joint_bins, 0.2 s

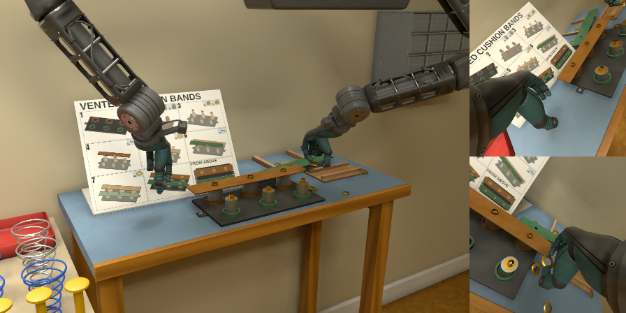R joints -26 42 -57 120 -42 -56 75, 176 -110 80, 4 0 -100, 98 18 4, 15, tips 16 24 106, 17 65 107, 6 44 70, -10 40 62. L joints -12 87 -81 125 -64 -42 121, 111 332 110, -1 -1 -100, -94 34 0, 51, tips 15 -14 125, 24 -80 125, 7 -80 125, -10 -40 66. Torso joints 635. Base. Camera -888 511 500, 89 -32 -31, -34 -94 0

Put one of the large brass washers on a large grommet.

138 104 117 118 129 121 110 37 128 128 128 128 128 128 128 128 128 128 128 128 128 128 128 128 128 128 128 135 128 128 128 128 128 128 128 128 128 128 128 128 128 128 128 128
